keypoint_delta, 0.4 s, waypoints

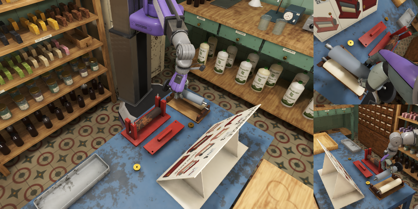R 146 738 795, 28 88 38, -51 47 -72, 34, tips 15 22 122, 23 71 123, 7 71 123, -7 29 64, -17 31 56. Base. Camera 852, 1 72 69, 100 -2 0

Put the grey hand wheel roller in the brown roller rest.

R496523503503507482512494506t503532488i498484496m498483493r500500499l500500501 B500501500
